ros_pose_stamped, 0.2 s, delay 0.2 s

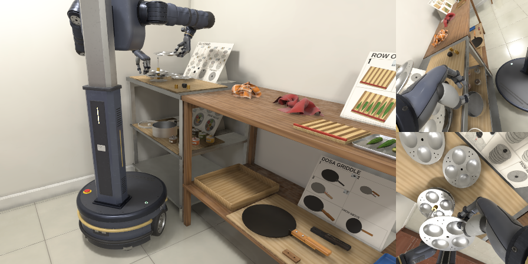R 520 -153 1048, -68 57 -46, 34 -30 -89, 0, tips 14 40 123, 24 51 125, 3 53 123, -10 43 56, -22 42 51. L 329 0 937, 0 0 -100, 23 97 0, 21, tips 15 -28 124, 24 -65 126, 7 -65 126, -9 -40 66, -21 -39 60. Base. Camera -1332 -841 1168, 91 26 -33, 28 -96 2
right_pose: {position: {x: 0.5199, y: -0.1527, z: 1.0480}, orientation: {x: -0.775, y: -0.356, z: 0.222, w: 0.472}}
right_gripper: {position: 0.0000}
right_thumb: {thumb_x: 0.0139, thumb_y: 0.0404, thumb_z: 0.1234}
right_index: {index_x: 0.0243, index_y: 0.0510, index_z: 0.1251}
right_middle: {middle_x: 0.0030, middle_y: 0.0527, middle_z: 0.1231}
right_ring: {ring_x: -0.0105, ring_y: 0.0432, ring_z: 0.0557}
right_little: {little_x: -0.0221, little_y: 0.0418, little_z: 0.0508}
left_pose: {position: {x: 0.3288, y: 0.0000, z: 0.9370}, orientation: {x: -0.115, y: -0.993, z: 0.001, w: 0.002}}
left_gripper: {position: 0.0214}
left_thumb: {thumb_x: 0.0155, thumb_y: -0.0284, thumb_z: 0.1239}
left_index: {index_x: 0.0238, index_y: -0.0649, index_z: 0.1256}
left_middle: {middle_x: 0.0066, middle_y: -0.0647, middle_z: 0.1256}
left_ring: {ring_x: -0.0094, ring_y: -0.0400, ring_z: 0.0662}
left_little: {little_x: -0.0212, little_y: -0.0392, little_z: 0.0595}
base: {forward: 0.0000, left: 0.0000, turn_left: 0.000}

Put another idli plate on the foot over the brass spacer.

right_pose: {position: {x: 0.5442, y: -0.0937, z: 1.0456}, orientation: {x: -0.783, y: -0.340, z: 0.221, w: 0.471}}
right_gripper: {position: 0.0005}
right_thumb: {thumb_x: 0.0200, thumb_y: 0.0751, thumb_z: 0.1036}
right_index: {index_x: 0.0173, index_y: 0.0290, index_z: 0.1131}
right_middle: {middle_x: 0.0050, middle_y: 0.0387, middle_z: 0.1151}
right_ring: {ring_x: -0.0102, ring_y: 0.0426, ring_z: 0.0557}
right_little: {little_x: -0.0214, little_y: 0.0410, little_z: 0.0507}
left_pose: {position: {x: 0.3290, y: 0.0005, z: 0.9370}, orientation: {x: -0.115, y: -0.993, z: 0.001, w: 0.002}}
left_gripper: {position: 0.0219}
left_thumb: {thumb_x: 0.0155, thumb_y: -0.0285, thumb_z: 0.1239}
left_index: {index_x: 0.0233, index_y: -0.0649, index_z: 0.1252}
left_middle: {middle_x: 0.0062, middle_y: -0.0650, middle_z: 0.1257}
left_little: {little_x: -0.0210, little_y: -0.0393, little_z: 0.0596}
